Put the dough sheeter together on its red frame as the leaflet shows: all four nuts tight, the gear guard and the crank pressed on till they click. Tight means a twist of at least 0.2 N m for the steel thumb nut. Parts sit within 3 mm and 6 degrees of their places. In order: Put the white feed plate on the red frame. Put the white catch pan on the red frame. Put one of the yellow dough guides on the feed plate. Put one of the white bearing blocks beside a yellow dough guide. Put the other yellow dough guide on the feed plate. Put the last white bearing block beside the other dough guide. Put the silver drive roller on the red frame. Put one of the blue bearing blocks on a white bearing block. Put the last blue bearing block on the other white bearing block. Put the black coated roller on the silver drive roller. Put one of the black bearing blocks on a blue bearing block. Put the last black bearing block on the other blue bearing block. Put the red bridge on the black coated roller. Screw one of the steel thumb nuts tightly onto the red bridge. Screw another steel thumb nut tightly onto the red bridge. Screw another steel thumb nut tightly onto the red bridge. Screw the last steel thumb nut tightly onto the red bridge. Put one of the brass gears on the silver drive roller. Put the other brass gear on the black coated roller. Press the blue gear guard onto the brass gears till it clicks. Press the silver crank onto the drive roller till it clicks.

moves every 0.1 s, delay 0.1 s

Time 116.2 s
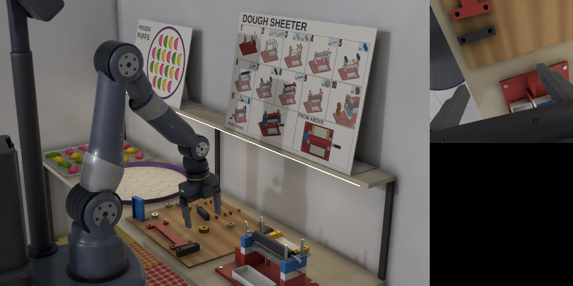C518 R488684643510599506580488559095e441561604

R478519515497499506500
R488516508498500505500
R496509503499500503500
R499503500
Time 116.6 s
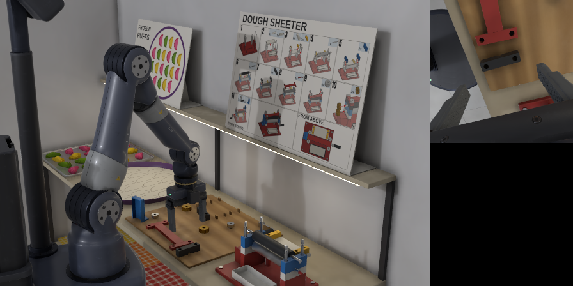C518 R477693650501600501580498560095e445564614

hold
hold
hold
R500499500
R500504500500500500497
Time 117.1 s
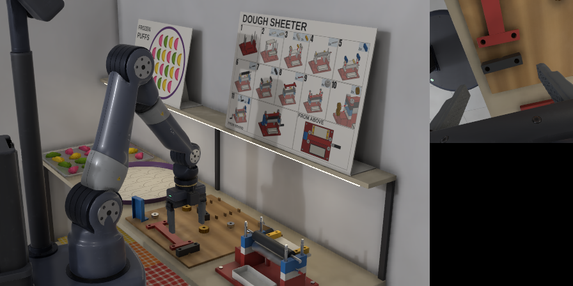C518 R477694650500600501580499560095e445565615

R501512499
R501522499500501500500
R500529499
R500530499
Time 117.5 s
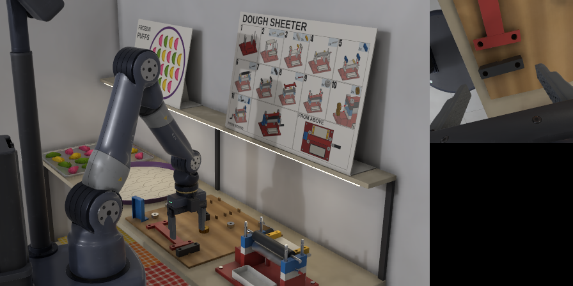C518 R477700651500600500581499559092e449567618

R500525499
R500518499
R500513499
R500508500
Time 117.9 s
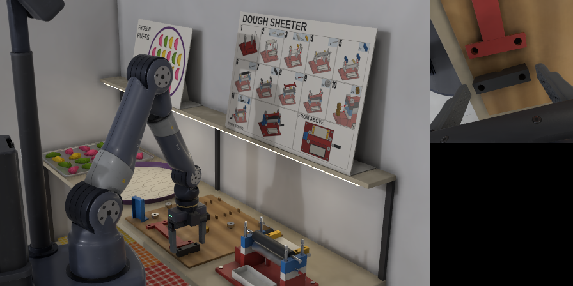C518 R477711650500600500581499559092e457574627

hold
R500500499
R500499499500501500474
hold
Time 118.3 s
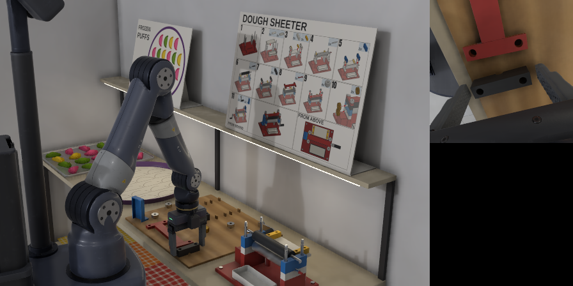C518 R477712651500600500581499559092e457574628

hold
hold
hold
hold
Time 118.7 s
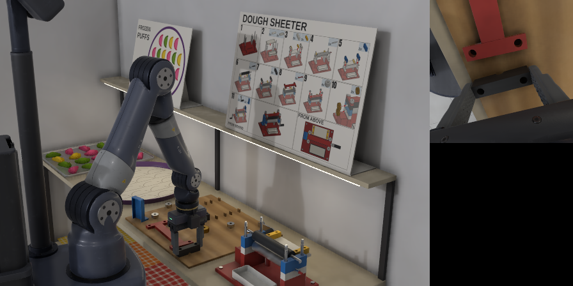C518 R477712651500600500581500558075e457574628

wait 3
R500500499
hold
hold
R501490498
R504478497
R515467492
R527461488
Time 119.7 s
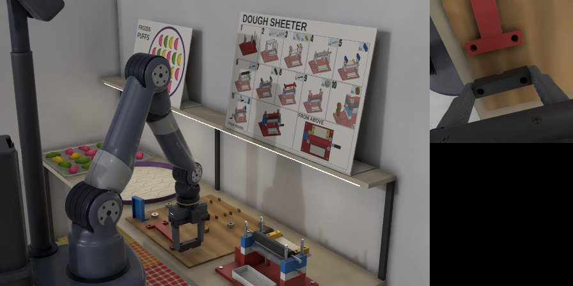C518 R479706650500600500581499559075e455572624

R535460485
R540461483
R543463481
R544465481500501499500
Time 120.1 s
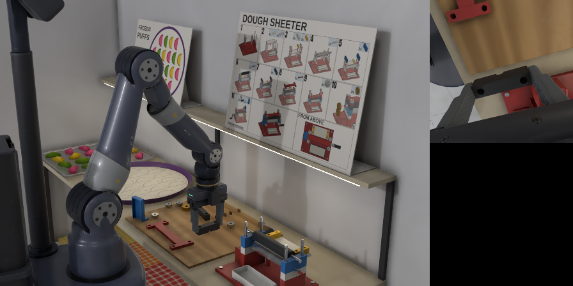C518 R495689643500600501581499558075e451566611

R546466481
R546468481
R542473482499501500500
R537477484
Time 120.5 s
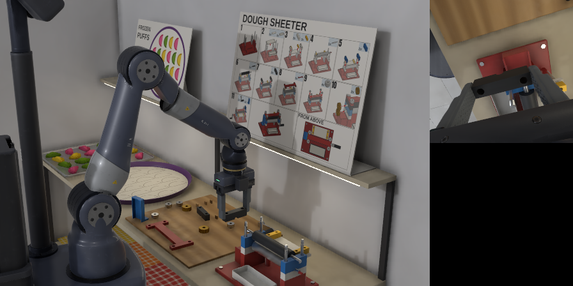C518 R514675635501600501582499558075e453565605

R528486488
R518494492
R509497496
hold
